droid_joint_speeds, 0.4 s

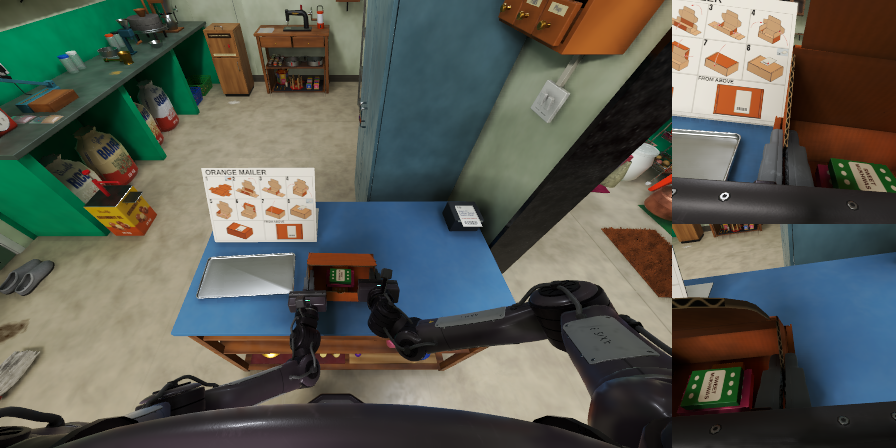R joints 49 33 -120 90 49 -57 76, 514 -121 927, 87 -2 -50, -4 -100 -2, 2. L joints 12 10 -75 54 66 -5 46, 522 85 902, 99 1 -11, 2 -100 2, 2. Torso joints 922. Base. Head 0 50. Camera 132 -1 1628, 64 0 -77, 0 -100 0

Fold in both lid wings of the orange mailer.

[0.00, 0.00, 0.00, 0.00, 0.00, 0.00, 0.00, 0.72, 0.00, 0.00, 0.00, 0.00, 0.00, 0.00, 0.00, 0.97, 0.000, 0.000, 0.000, 0.000, 0.00, 0.00]
